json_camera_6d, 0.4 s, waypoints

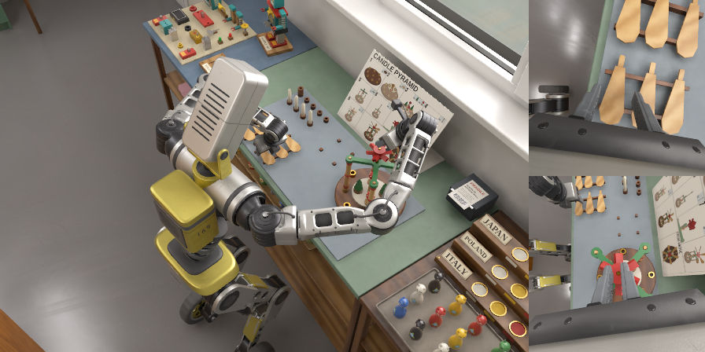R 367 -107 1606, -33 17 93, 78 -51 37, 13. L 3 -100 1942, -19 27 94, 86 -42 29, 50. Base. Camera 1508, -4 -62 -78
{"right": {"position": [0.367, -0.107, 1.606], "rotation": [-0.536, -0.844, -0.036, 0.777, -0.509, 0.369], "gripper": 0.013}, "left": {"position": [0.003, -0.100, 1.942], "rotation": [-0.477, -0.866, 0.151, 0.859, -0.422, 0.290], "gripper": 0.050}, "base": [0.000, 0.000, 0.000]}

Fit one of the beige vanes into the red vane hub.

{"right": {"position": [0.364, -0.094, 1.623], "rotation": [-0.541, -0.840, -0.039, 0.772, -0.514, 0.373], "gripper": 0.013}, "left": {"position": [0.003, -0.085, 1.961], "rotation": [-0.476, -0.866, 0.152, 0.859, -0.421, 0.290], "gripper": 0.045}, "base": [0.000, 0.000, 0.000]}
